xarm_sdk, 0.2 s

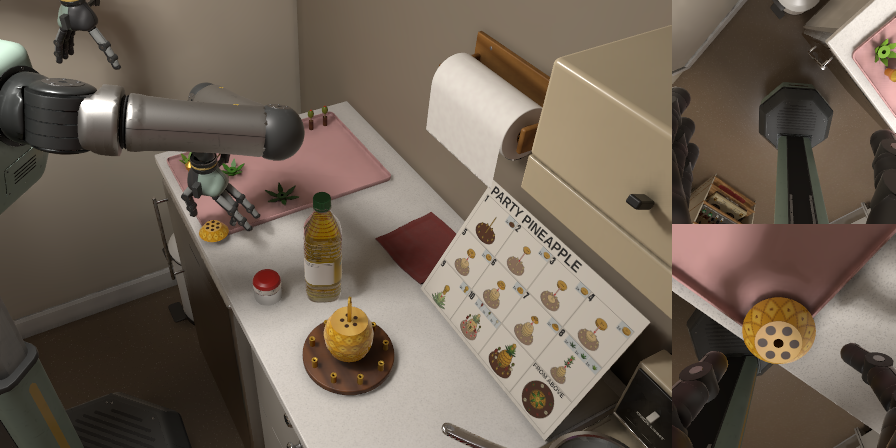R 376 -286 70, 0 0 -100, 3 -100 0, 85, tips 0 -52 145, 23 102 129, 0 50 147, -23 103 129. L 570 125 309, 0 0 -100, 0 -100 0, 126, tips 0 76 145, 23 -74 147, 0 -74 147, -23 -74 147. Base. Camera -616 -944 1113, 69 24 -68, 33 -94 0
right.set_servo_cartesian([376.2, -286.4, 70.3, -180.0, 0.1, 1.5])
right.set_gripper_position(570)
right.move_thumb(0.0, -52.1, 144.7)
right.move_index(23.0, 102.4, 128.9)
right.move_middle(0.0, 50.1, 146.7)
right.move_ring(-23.0, 102.6, 128.9)
left.set_servo_cartesian([570.3, 124.9, 308.7, -179.9, 0.1, 0.0])
left.set_gripper_position(850)
left.move_thumb(0.0, 75.7, 144.9)
left.move_index(23.0, -74.1, 146.5)
left.move_middle(0.0, -74.1, 146.5)
left.move_ring(-23.0, -74.1, 146.5)
base.move(0.0, 0.0, 0.0)

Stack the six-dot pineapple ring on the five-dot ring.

right.set_servo_cartesian([374.7, -287.2, 69.4, -179.8, -0.1, 1.5])
right.set_gripper_position(571)
right.move_thumb(0.0, -52.0, 144.7)
right.move_index(23.0, 102.5, 128.8)
right.move_middle(0.0, 50.7, 146.5)
right.move_ring(-23.0, 102.6, 128.1)
left.set_servo_cartesian([569.7, 124.4, 308.8, -179.9, 0.1, 0.0])
base.move(-0.2, -0.1, 0.0)
